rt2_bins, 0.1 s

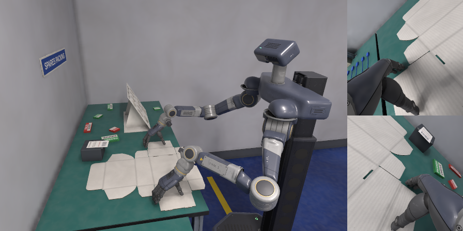R 642 -174 838, -7 -2 -100, 97 24 -7, 96, tips 15 -12 123, 21 106 124, 4 107 125, -13 107 122, -28 104 102. L 528 280 838, -7 -1 -100, -97 -24 7, 96, tips 15 12 123, 21 -106 124, 4 -108 125, -13 -107 122, -28 -104 102. Base. Camera 479 1092 1552, 4 -93 -38, -100 -4 1

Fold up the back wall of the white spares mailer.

0 119 126 129 128 128 128 0 128 128 128 128 128 128 128 128 128 128 128 128 128 128 128 119 126 128 128 128 128 0 128 128 128 128 128 128 128 128 128 128 128 128 128 128 128 128 128 128
